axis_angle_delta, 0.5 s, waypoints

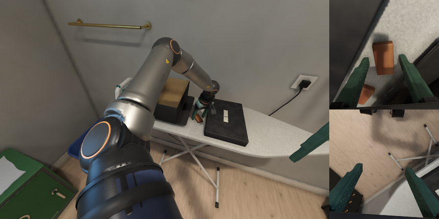R 346 36 1193, 0 0 -100, 0 100 0, 80. L 479 477 895, 3 19 -98, -99 16 0, 56. Camera 75 77 1402, 32 69 -64, 91 -42 0

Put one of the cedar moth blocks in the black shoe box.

left position: 0.0 0.0 0.0; gripper: 3.0
